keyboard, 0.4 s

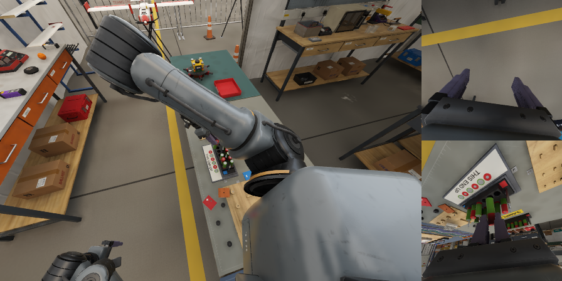R 20 591 409, 55 81 -20, 23 8 97, 17. L -375 696 -71, 0 100 0, -8 0 -100, 94. Base. Head -85 55. Camera 716, 0 82 57, 100 0 0

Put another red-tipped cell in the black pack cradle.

R> d15 f15 s27 i1 e2 l9 x17
